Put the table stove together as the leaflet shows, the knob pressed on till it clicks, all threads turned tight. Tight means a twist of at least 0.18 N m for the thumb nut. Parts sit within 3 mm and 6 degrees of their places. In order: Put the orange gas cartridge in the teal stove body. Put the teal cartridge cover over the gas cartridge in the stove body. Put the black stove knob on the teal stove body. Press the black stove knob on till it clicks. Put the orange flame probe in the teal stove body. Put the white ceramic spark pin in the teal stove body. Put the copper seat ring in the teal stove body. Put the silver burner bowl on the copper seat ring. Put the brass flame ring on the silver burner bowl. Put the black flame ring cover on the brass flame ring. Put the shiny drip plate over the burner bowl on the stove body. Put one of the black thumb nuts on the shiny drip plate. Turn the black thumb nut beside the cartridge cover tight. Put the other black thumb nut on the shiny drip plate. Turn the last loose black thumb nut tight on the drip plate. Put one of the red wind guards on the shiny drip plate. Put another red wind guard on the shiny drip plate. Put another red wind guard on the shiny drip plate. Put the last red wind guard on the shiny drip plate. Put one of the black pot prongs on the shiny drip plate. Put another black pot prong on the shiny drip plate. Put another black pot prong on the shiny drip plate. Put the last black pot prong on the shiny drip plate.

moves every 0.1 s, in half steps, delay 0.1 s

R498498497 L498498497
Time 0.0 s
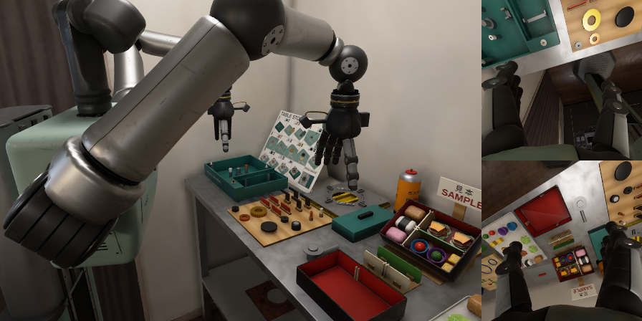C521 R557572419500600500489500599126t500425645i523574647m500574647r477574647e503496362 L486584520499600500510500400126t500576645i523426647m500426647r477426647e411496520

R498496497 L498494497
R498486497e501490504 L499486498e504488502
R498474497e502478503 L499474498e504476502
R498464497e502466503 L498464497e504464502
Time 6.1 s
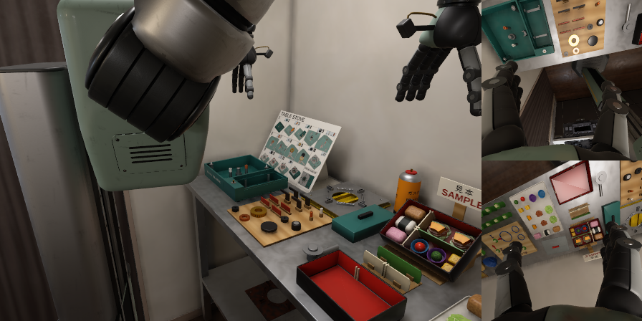C521 R587527390501600500480501598126t500425645i523574647m500574647r477574647e537447331 L504539515500600500518500402126t500576645i523426647m500426647r477426647e430451509

hold
hold
hold
hold
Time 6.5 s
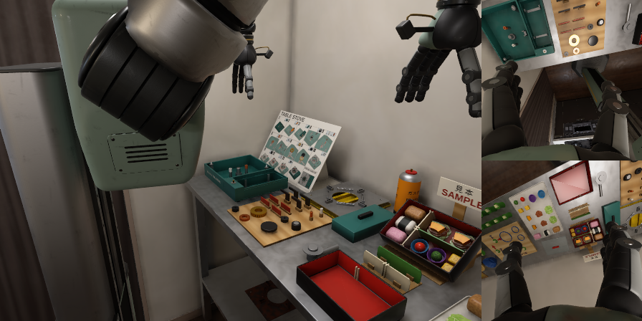C521 R590528389500600500481500598126t500425645i523574647m500574647r477574647e537447331 L506540515499600500518500402126t500576645i523426647m500426647r477426647e431451509

hold
hold
hold
L503502498
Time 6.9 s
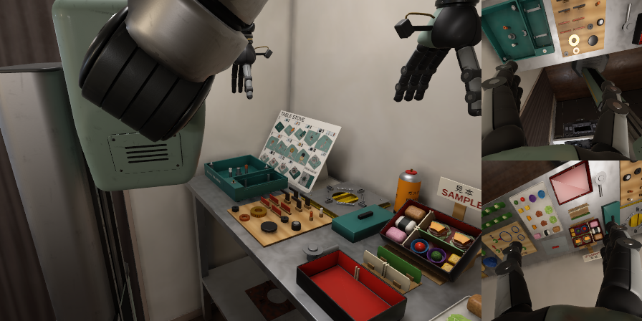C521 R588527390501600500481501598126t500425645i523574647m500574647r477574647e537447331 L505539515500600500518500402126t500576645i523426647m500426647r477426647e431451509

L504506500499498498500
L503508501
L502512503500496496500
L503520505498494494500e496528524
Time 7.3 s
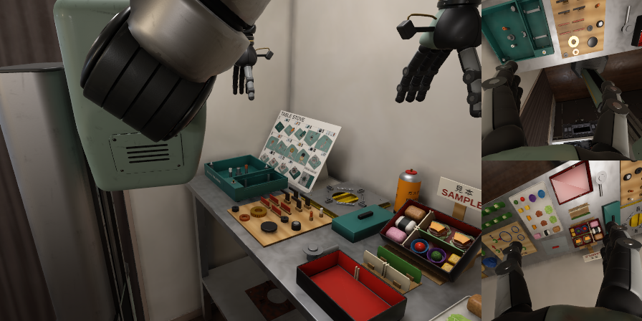C521 R589528389500600500481500598126t500425645i523574647m500574647r477574647e537447331 L506541516500600499519499402126t500576645i523426647m500426647r477426647e431453510

L506526506497494492500e495536529
L509530506496494491500e495538529
L515534505498494489500e496542531
L518540503498492489500e500548533
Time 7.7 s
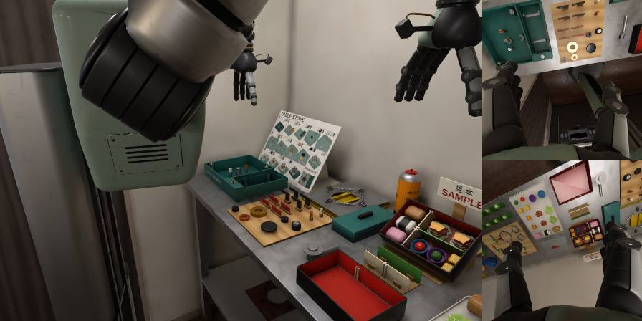C521 R589527390500600500481500598126t500425645i523574647m500574647r477574647e537447331 L508547518507600497524495403126t500576645i523426647m500426647r477426647e429461517

L521544499496492491500e502556537
L524548497495492489500e505562537
L529554493494490487500e508568538
L534556486494490487500e512572537
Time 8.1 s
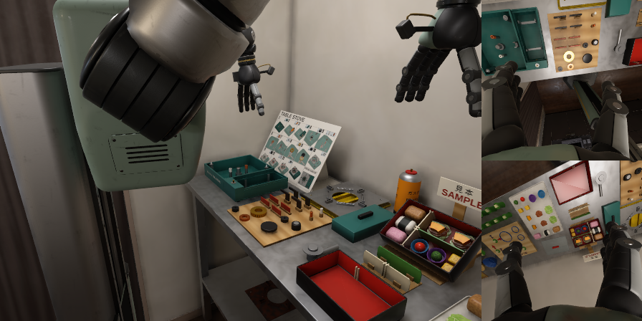C521 R589527389500600500481500598126t500425645i523574647m500574647r477574647e537447331 L514558518515599494529490405126t500576645i523426647m500426647r477426647e429475525

L539558480494492487500e518576536
L545560471494492487500e529582534
L550562463494492487500e532586532
L555560455496494486500e541588526
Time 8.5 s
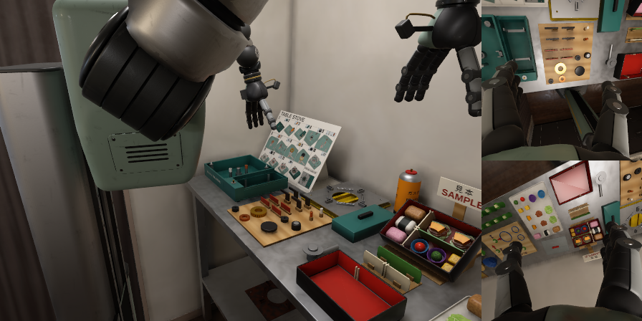C521 R589527390500600500481500598126t500425645i523574647m500574647r477574647e537447331 L524571513525596490534482408126t500576645i523426647m500426647r477426647e434492532

L560558445496494486500e550590522
L564554433494496487500e560590519
L567548423496498486500e567586512
L570546412496498486500e575582506
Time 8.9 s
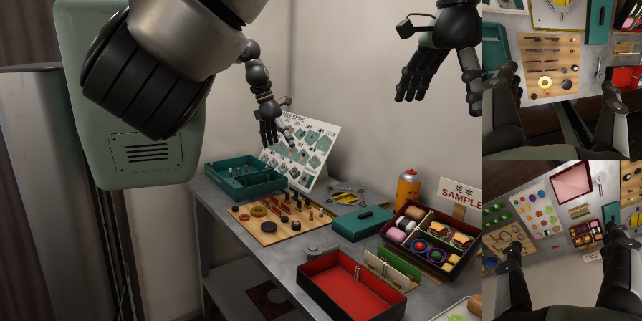C521 R589527390501600500481500598126t500425645i523574647m500574647r477574647e537447331 L536582503533593487535475410126t500576645i523426647m500426647r477426647e443506535

L570538405496498486500
L572528397497500485500e589574490
L566522391499502484500e591568482
L564512385501504483500e596556476
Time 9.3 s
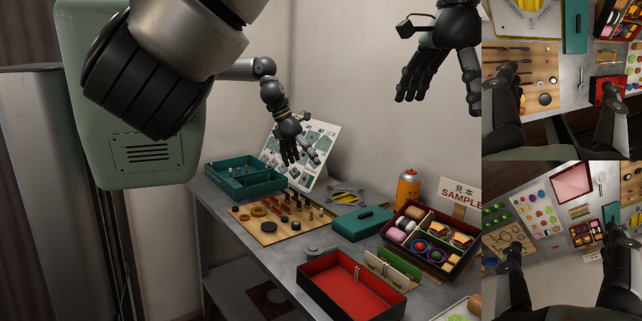C521 R589527390500600500481501598126t500425645i523574647m500574647r477574647e537447331 L554592480544588484533468411126t500576645i523426647m500426647r477426647e465527534

L557506378501506483500e601548468
L550500375503506482500e604540459
L540496374504508481500e601532454
L530496376507510481500e601522447
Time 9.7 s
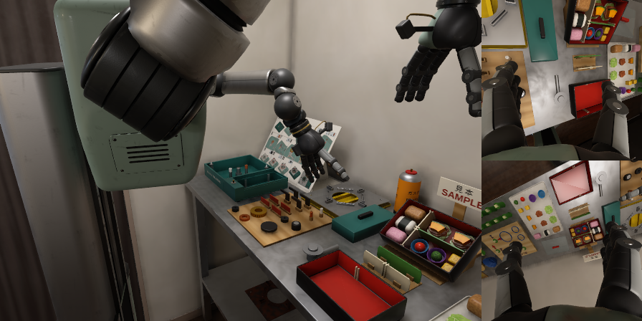C521 R589527389500600500481501598126t500425645i523574647m500574647r477574647e537447331 L567593454554582483525465410126t500576645i523426647m500426647r477426647e487536525

L516498378510512479500e598516442
L505500385512512478500e591510434
L495502392512512478500e586506430
L488500401514512477500e582500428
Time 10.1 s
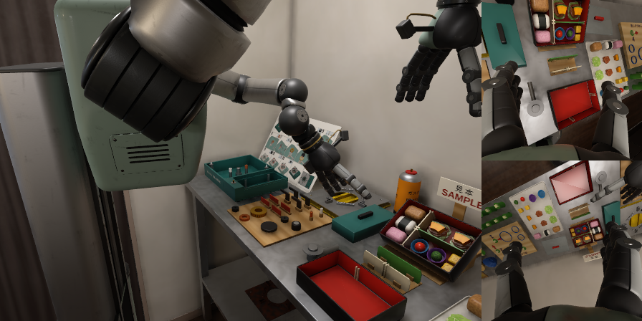C521 R589527389500600500481500598126t500425645i523574647m500574647r477574647e537447331 L570593431564575484513469406126t500576645i523426647m500426647r477426647e503538516

L485498410514512477500e576494425
L482492416513512475500e568492425
L476488422512514474500e561486428
L473486429510514472500e556482428
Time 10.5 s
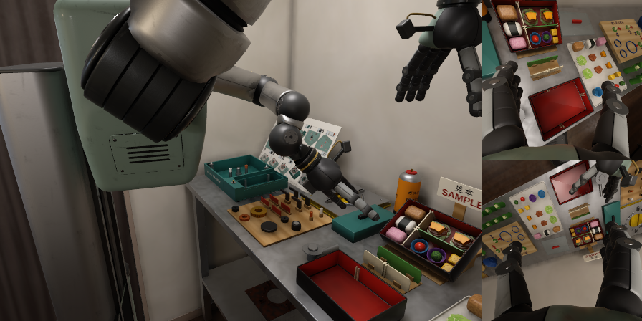C521 R589527389500600500481500598126t500425645i523574647m500574647r477574647e537447331 L567592409576563484498478403126t500576645i523426647m500426647r477426647e523537495

L473484439509514473500e548476431
L473480444509516473500e545472433
L472478449509516473500
L472480456505516475500
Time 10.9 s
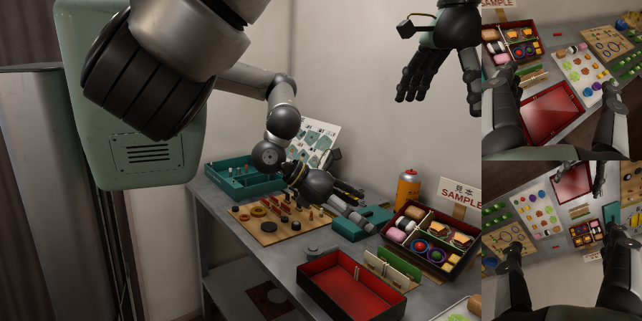C521 R589527389500600500481500598126t500425645i523574647m500574647r477574647e537447331 L563589397584549479485485402126t500576645i523426647m500426647r477426647e530534484

L473482462504514476500e533462436
L476482466504514476500
L474482471503514479500
L478484476503512482500e515480457
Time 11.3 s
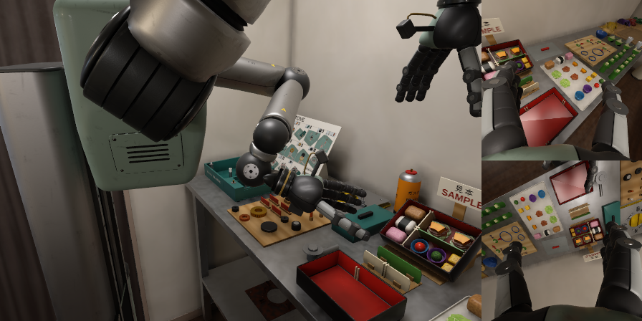C521 R589527389500600500481500598126t500425645i523574647m500574647r477574647e537447331 L558586389589534471472493404126t500576645i523426647m500426647r477426647e537529471

L481486481503510486500e512480466
L483488485501508487500e508480469
L485490488501508490500e509484473
L487494491500506493500e506488480
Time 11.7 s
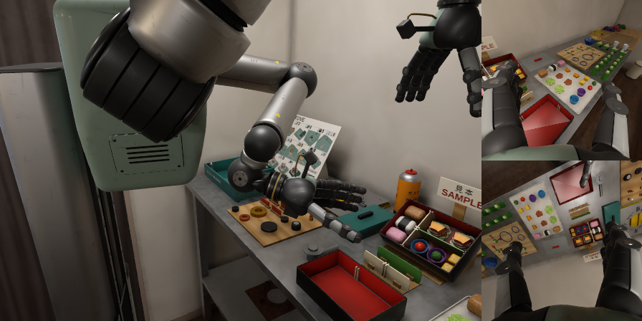C521 R589527389500600500481500598126t500425645i523574647m500574647r477574647e537447331 L553582384590523464463499407126t500576645i523426647m500426647r477426647e539526463

L492494495500504496500
hold
hold
L496498500
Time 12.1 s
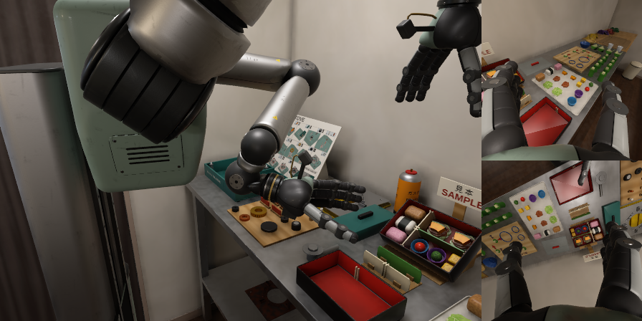C521 R589527389500600500481500598126t500425645i523574647m500574647r477574647e537447331 L552582383590521461461500408126t500576645i523426647m500426647r477426647e540525461

hold
L499500503500498500500t500498500i500502500m500502500r500502500
L512506519500492500500t500494500i500506500m500506500r500506500
L525510539501486502500t500491500i500509500m500509500r500509500
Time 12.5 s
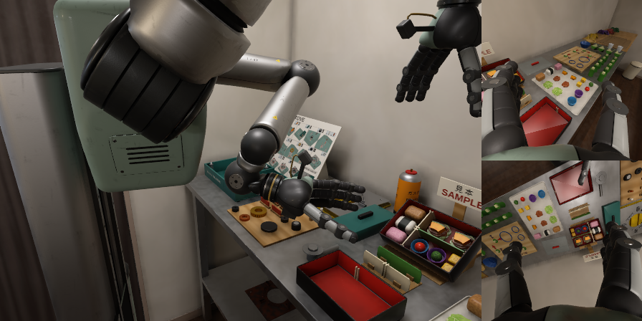C521 R589527389500600500481500598126t500425645i523574647m500574647r477574647e537447331 L553582383590521462461500408126t500575645i523426647m500426647r477426647e540525461

L539516561501478502500t500490500i500510500m500510500r500510500
L550522575501472502500t500490500i500510500m500510500r500510500
L557526585501468502500t500492500i500510500m500510500r500510500
L562528589501466502500t500493500i500511500m500511500r500511500
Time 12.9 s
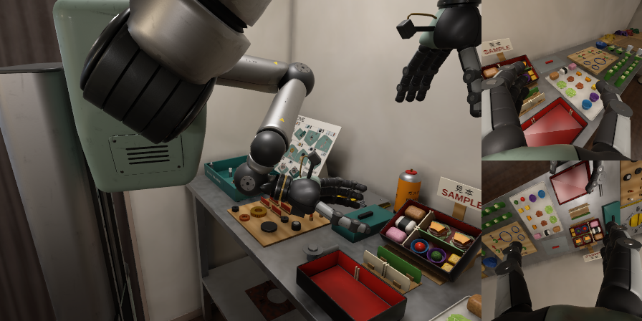C521 R589527389500600500481500598126t500425645i523574647m500574647r477574647e537447331 L563586397595523479479500402105t500563645i523440647m500440647r477440647e536528473

L562528589500466500500t500494500i500511500m500511500r500511500
L563526590500466500500t500493500i500504500m500504500r500504500
L562526589500466500500t500493500i500504500m500504500r500504500
L563528590500466500500t500492499i500503500m500503500r500503500
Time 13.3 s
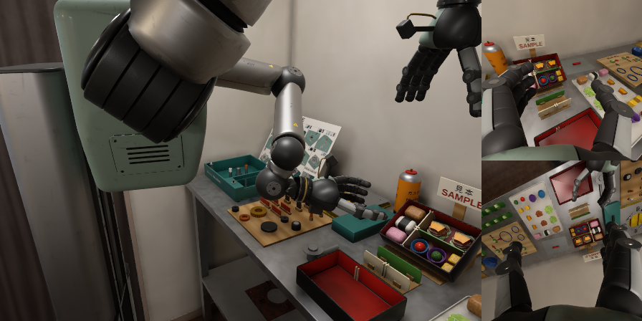C521 R589527389500600500481500598126t500425645i523574647m500574647r477574647e537447331 L577593418597523504504500400088t500556646i523450647m500450647r477450647e533531482

L563526590500466500500t500499500
L565526589500466500500t500484500i500511500m500511500r500511500
L563526588502466499500t500500499i500501500m500501500r500501500
L562526589501466497500t500498500
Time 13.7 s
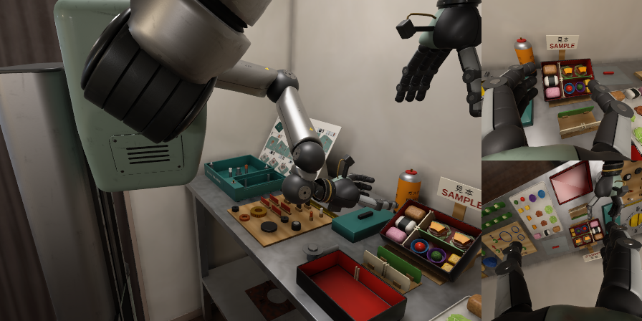C521 R589527389500600500481500598126t500425645i523574647m500574647r477574647e537447331 L592599438593523529530500405074t500548646i523456647m500456647r477456647e530534486

L563526588501468497500
L562526586501468497500t500501500
L552524574501472497500
L543528560502478499500
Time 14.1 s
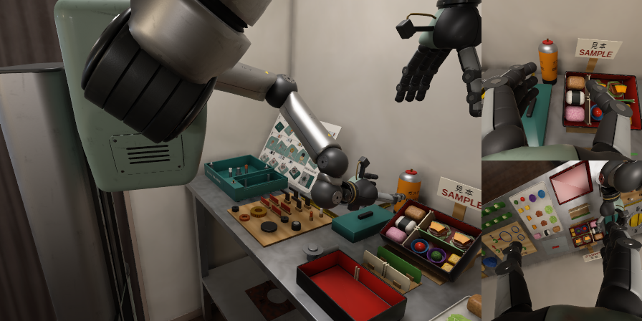C521 R589527389500600500481500598126t500425645i523574647m500574647r477574647e537447331 L605605455585521549550500413078t500549645i523453647m500453647r477453647e530536485

L528538537502486499500
L514546522500492500500
L504544507
L498532501
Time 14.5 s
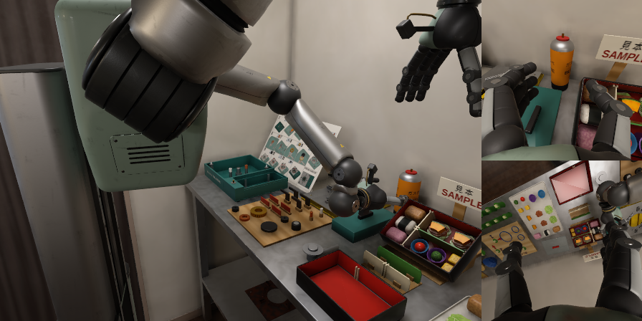C521 R589527389500600500481500598126t500425645i523574647m500574647r477574647e537447331 L612614465578520559560500420078t500549645i523453647m500453647r477453647e531539478

L496516498500500500500
hold
hold
hold
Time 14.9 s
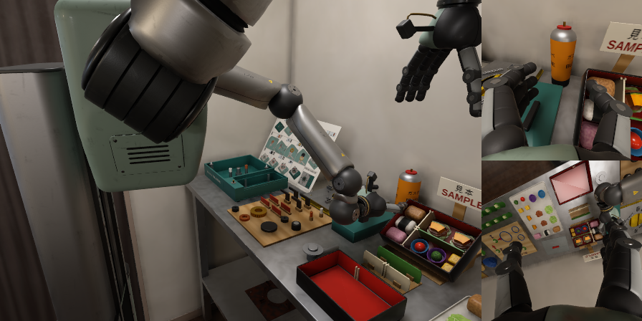C521 R589527389500600500481500598126t500425645i523574647m500574647r477574647e537447331 L612619465578521559560500420078t500549645i523453647m500453647r477453647e532541475

hold
hold
L496496500
hold
L497496499
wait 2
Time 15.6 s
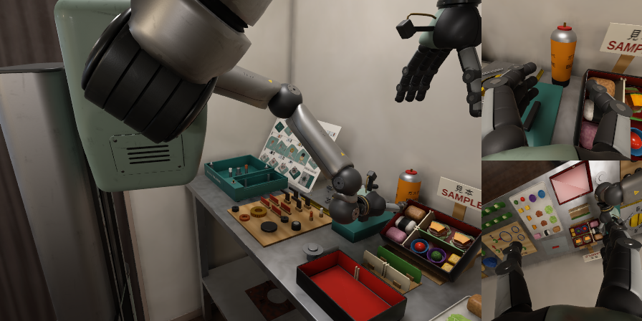C521 R589527389500600500481500598126t500425645i523574647m500574647r477574647e537447331 L612618465578521559560500420078t500549645i523453647m500453647r477453647e532541475

L514504510
L531510525
L543512534499500498500
L549516540
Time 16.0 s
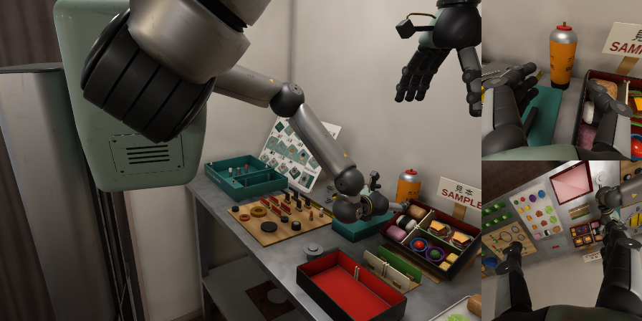C521 R588527389501600500481500598126t500425645i523574647m500574647r477574647e537447331 L617620469578520559560500420078t500550645i523453647m500453647r477453647e533540472

L553518542t500499500
L551520543499500503500
L551524543e495526477
L551530546e486538483
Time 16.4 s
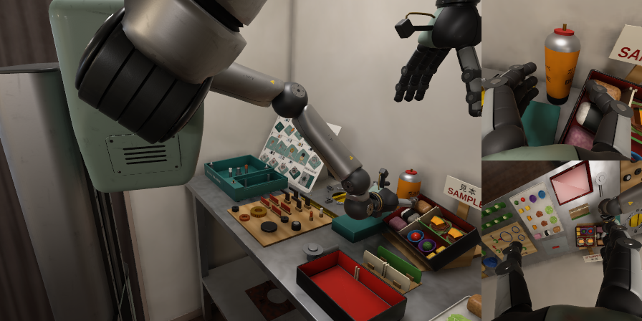C521 R587527388501600500481500598126t500425645i523574647m500574647r477574647e537447331 L628620477580518558559496420076t500547644i523453647m500453647r477453647e534540467

L546538542e483546478
L534544535505498511500e483546478
L515544516
hold
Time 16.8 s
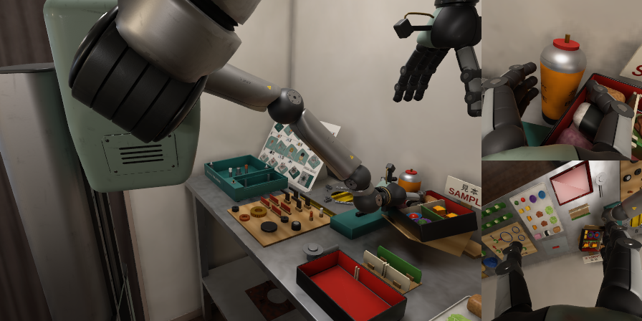C521 R588527389501600500480500598126t500425645i523574647m500574647r477574647e538447332 L636620484580518558560493420076t500547645i523453647m500453647r477453647e533544467

hold
hold
L492540491
L488538489t500502501
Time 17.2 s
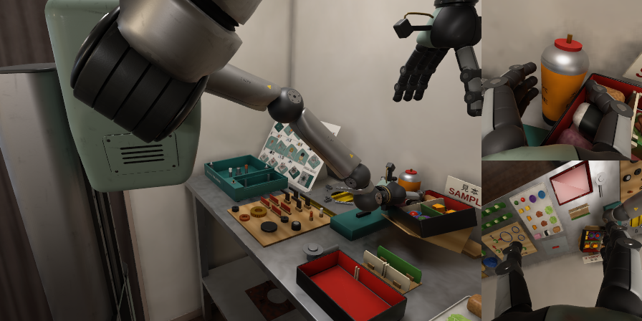C521 R588527389501600500481500598126t500425645i523574647m500574647r477574647e538447332 L636620484580518557559492420076t500548645i523453647m500453647r477453647e533543468

L485538488e490522492
L482536488
L480536491
L481534489
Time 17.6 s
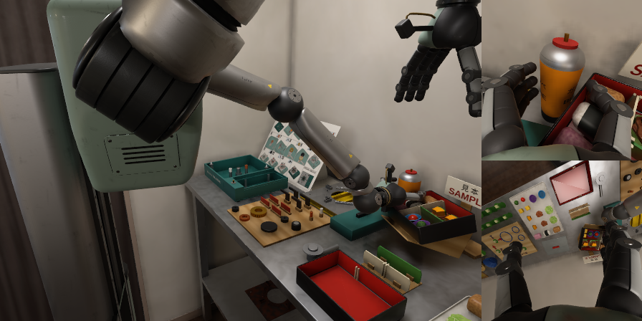C521 R588527389501600500481500598126t500425645i523574647m500574647r477574647e538447332 L635620482580517558560492420078t500549645i523453647m500453647r477453647e533543470

L484532489
L485530491
L484530494t500498501
L483528496t500496501
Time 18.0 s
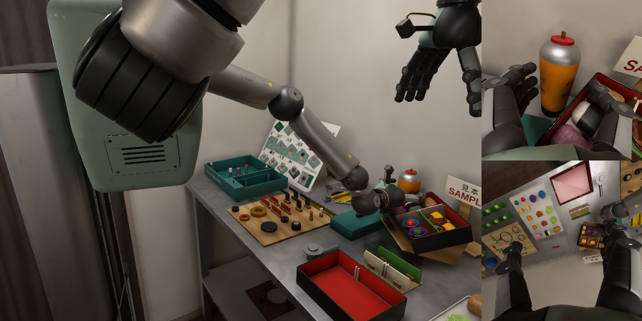C521 R588527388501600500481500598126t500425645i523574647m500574647r477574647e538447332 L633620479580517558560493420082t500553645i523453647m500453647r477453647e533542470

L481528496t500495501
L480526494t500493501
hold
L482526495t500491500
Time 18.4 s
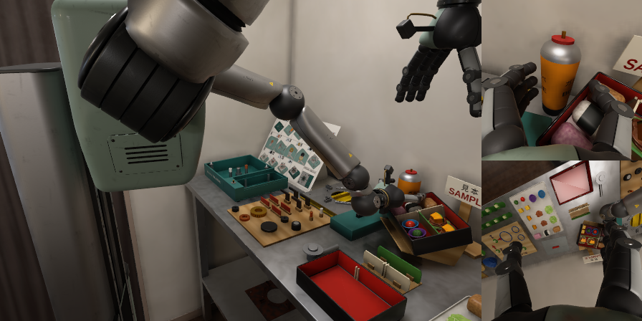C521 R589527389500600500481500598126t500425645i523574647m500574647r477574647e537447331 L632620479579518559561493421082t500554645i523453647m500453647r477453647e533542471

Lt500490500
Lt500490500
Lt500490500
L481526496t500489500
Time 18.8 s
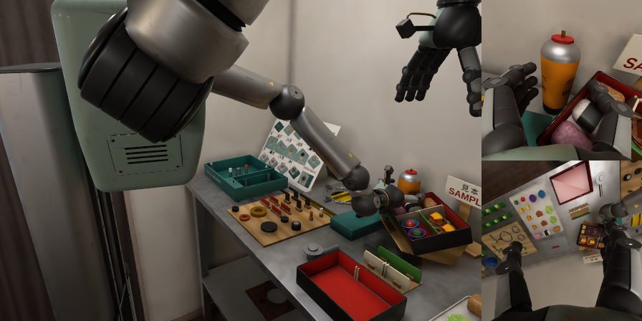C521 R588527389501600500481500598126t500425645i523574647m500574647r477574647e537447331 L632620478579518559561494421081t500552645i523453647m500453647r477453647e533542471

L476526492t500489499
L476524492t500490499
L478520492
L484506494
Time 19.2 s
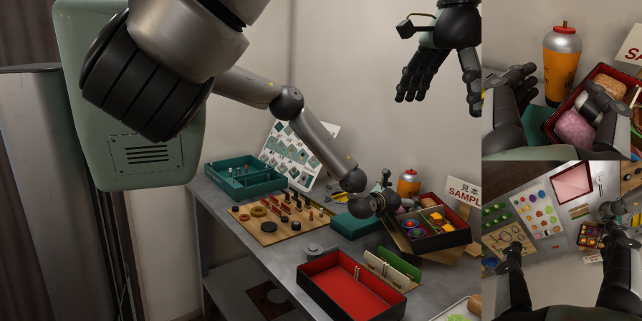C521 R589527389500600500481500598126t500425645i523574647m500574647r477574647e537447331 L629622477579520559560496420074t500545645i523453647m500453647r477453647e533542472

L480506491t500497500
L479508490503502505500t500498500
L479508490t500499500
L479508490t500501500
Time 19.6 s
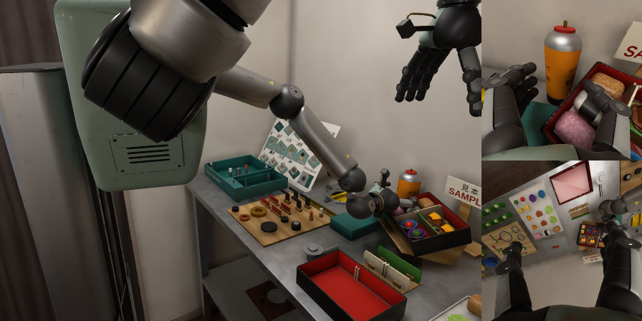C521 R589527389501600500481500598126t500425645i523574647m500574647r477574647e537447331 L627622476578520559560498420072t500543645i523453647m500453647r477453647e532541473

L481508489t500502500
L481508486t500503500
L481508486t500504500
Lt500505500
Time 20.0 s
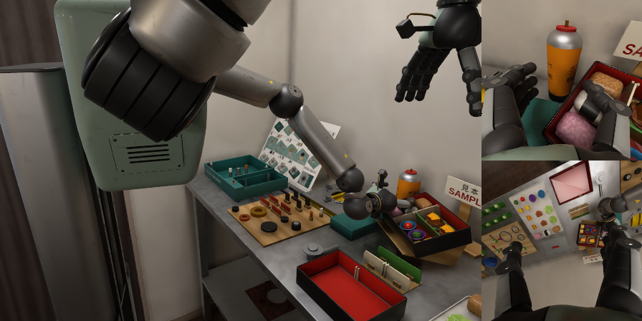C521 R589527389500600500481500598126t500425645i523574647m500574647r477574647e537447331 L624622475578520559561498421072t500543645i523453647m500453647r477453647e532541474

L489508490t500506500
Lt500507500
Lt500507500
Lt500508500
L490514488t500509500
L488520484
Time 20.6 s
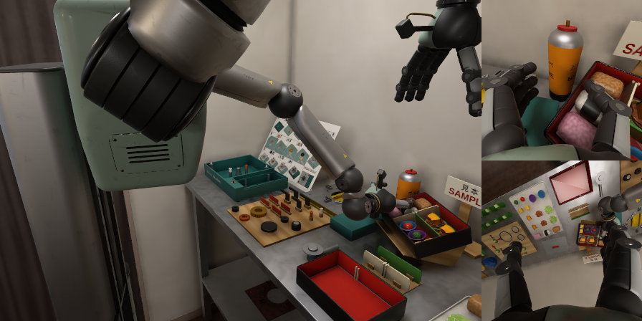C521 R589527389500600500481500598126t500425645i523574647m500574647r477574647e537447331 L624622475578519560561498421074t500545645i523453647m500453647r477453647e532541474

L484520482t500510499
L480520477t500510499
L478520476t500510499
L480514480
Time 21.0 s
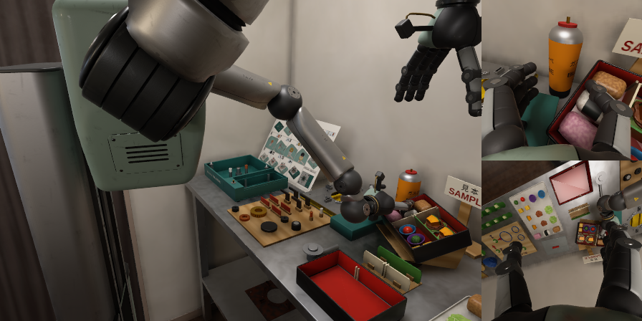C521 R589528389500600500481500598126t500425645i523574647m500574647r477574647e537447331 L621625472578521559560498420080t500551645i523453647m500453647r477453647e532543473

L486498490t500501500
L485498491t500496500
L483498492t500494501
L484498489
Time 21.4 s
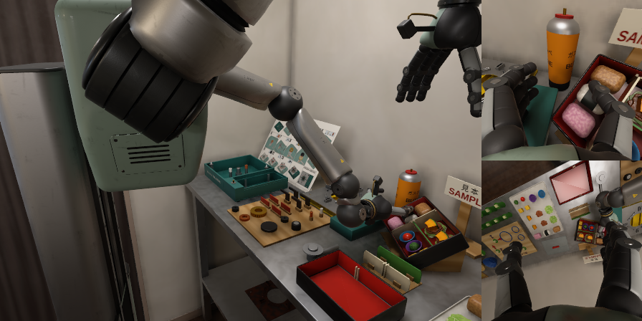C521 R589527389500600500481500598126t500425645i523574647m500574647r477574647e537447331 L619625470579521558560499420081t500552645i523453647m500453647r477453647e532543474

L486500490t500497500
L486500490
L486500490
L486500490
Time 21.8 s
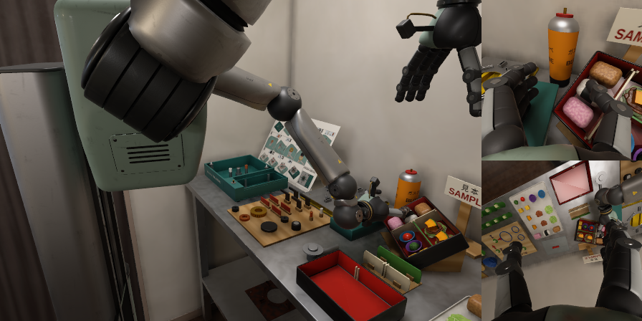C521 R589527389500600500481500598126t500425645i523574647m500574647r477574647e537447331 L616625468579521558560499420077t500549645i523453647m500453647r477453647e531543475

L490498495
hold
hold
hold
L500490500498508508500t500497500i500503500m500503500r500503500
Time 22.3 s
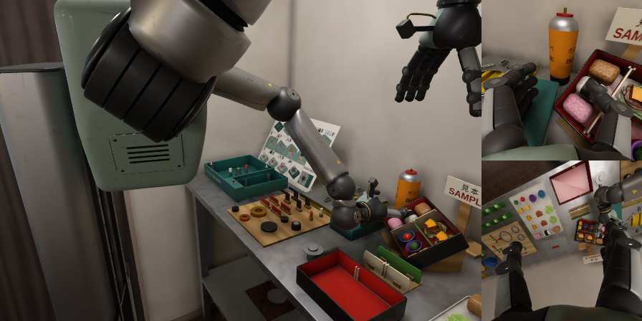C521 R589527389500600500481500598126t500425645i523574647m500574647r477574647e537447331 L615625468579521558560499420077t500548645i523453647m500453647r477453647e531543475

L503480501496518519500t500494500i500507500m500507500r500507500
L505474504494522523500t500491500i500510500m500510500r500510500
L504474502493524526500t500490500i500511500m500511500r500511500
L504480502493524526500t500490500i500512500m500512500r500512500e504426536
